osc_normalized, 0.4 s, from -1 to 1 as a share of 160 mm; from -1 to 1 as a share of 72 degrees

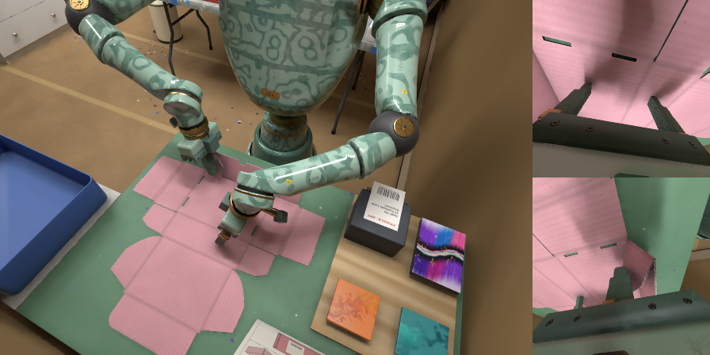R 420 -49 867, 11 26 -96, -99 4 -10, 0. L 524 62 837, 0 -35 -94, 100 0 0, 99. Base. Camera 779 269 1474, -53 -23 -81, -42 91 1

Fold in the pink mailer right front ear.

[0.101, -0.316, 0.031, -0.041, -0.042, -0.014, 0.99, 0.000, 0.000, 0.000, 0.000, 0.000, 0.000, -0.82, 0.000, 0.000, 0.000]
